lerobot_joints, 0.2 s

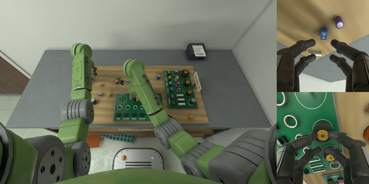R joints -30 5 32 79 102 165 149, 452 8 57, -2 -6 -100, 97 -26 0, 19, tips 18 -17 147, 18 18 146, -18 12 145, -18 -11 145. L joints 9 7 56 38 20 -103 -20, 627 339 62, 23 25 -94, -74 67 0, 30, tips 18 23 147, 18 -23 146, -18 -23 147, -18 23 146. Torso joints 701. Base. Head 0 60. Camera 99 1 731, 50 0 -87, 0 -100 0
{"right_j1.pos": -30.4, "right_j2.pos": 4.8, "right_j3.pos": 32.3, "right_j4.pos": 78.9, "right_j5.pos": 101.6, "right_j6.pos": 165.4, "right_j7.pos": 148.6, "right_grip.pos": 15, "right_thumb_x.pos": 17.8, "right_thumb_y.pos": -17.1, "right_thumb_z.pos": 146.7, "right_index_x.pos": 18.4, "right_index_y.pos": 18.2, "right_index_z.pos": 146.4, "right_middle_x.pos": -18.4, "right_middle_y.pos": 11.8, "right_middle_z.pos": 145.2, "right_ring_x.pos": -18.4, "right_ring_y.pos": -10.8, "right_ring_z.pos": 145.0, "left_j1.pos": 9.1, "left_j2.pos": 7.2, "left_j3.pos": 56.1, "left_j4.pos": 37.6, "left_j5.pos": 19.6, "left_j6.pos": -102.6, "left_j7.pos": -20.2, "left_grip.pos": 24, "left_thumb_x.pos": 18.5, "left_thumb_y.pos": 23.3, "left_thumb_z.pos": 147.1, "left_index_x.pos": 18.4, "left_index_y.pos": -22.8, "left_index_z.pos": 146.3, "left_middle_x.pos": -18.4, "left_middle_y.pos": -22.7, "left_middle_z.pos": 146.8, "left_ring_x.pos": -18.4, "left_ring_y.pos": 23.3, "left_ring_z.pos": 146.4, "t1.pos": 700.9, "forward.pos": 0.0, "left.pos": 0.0, "turn_left.pos": 0.0, "pan.pos": 0.1, "tilt.pos": 60.1}

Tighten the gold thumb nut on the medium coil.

{"right_j1.pos": -30.4, "right_j2.pos": 5.1, "right_j3.pos": 31.9, "right_j4.pos": 78.8, "right_j5.pos": 101.7, "right_j6.pos": 165.1, "right_j7.pos": 148.6, "right_grip.pos": 3, "right_thumb_x.pos": 18.8, "right_thumb_y.pos": -13.9, "right_thumb_z.pos": 145.5, "right_index_x.pos": 18.4, "right_index_y.pos": 15.7, "right_index_z.pos": 145.9, "right_middle_x.pos": -18.4, "right_middle_y.pos": 14.3, "right_middle_z.pos": 146.0, "right_ring_x.pos": -18.4, "right_ring_y.pos": -12.7, "right_ring_z.pos": 145.3, "left_j1.pos": 9.1, "left_j2.pos": 7.3, "left_j3.pos": 56.0, "left_j4.pos": 37.5, "left_j5.pos": 19.6, "left_j6.pos": -102.6, "left_j7.pos": -20.2, "left_grip.pos": 24, "left_thumb_x.pos": 18.5, "left_thumb_y.pos": 23.3, "left_thumb_z.pos": 147.1, "left_index_x.pos": 18.4, "left_index_y.pos": -23.5, "left_index_z.pos": 146.7, "left_middle_x.pos": -18.4, "left_middle_y.pos": -23.0, "left_middle_z.pos": 146.9, "left_ring_x.pos": -18.4, "left_ring_y.pos": 23.2, "left_ring_z.pos": 146.4, "t1.pos": 700.8, "forward.pos": 0.1, "left.pos": 0.0, "turn_left.pos": 0.0, "pan.pos": 0.1, "tilt.pos": 60.1}
